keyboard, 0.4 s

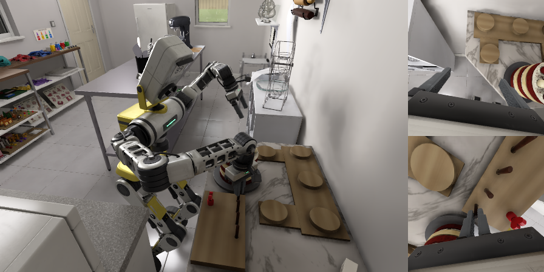R 126 601 578, 0 100 0, -81 0 -58, 10. L 194 478 1000, 47 87 -16, -32 0 -95, 110. Base. Camera 676, 0 53 85, 100 0 0

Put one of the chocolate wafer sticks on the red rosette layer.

R> r25 x1
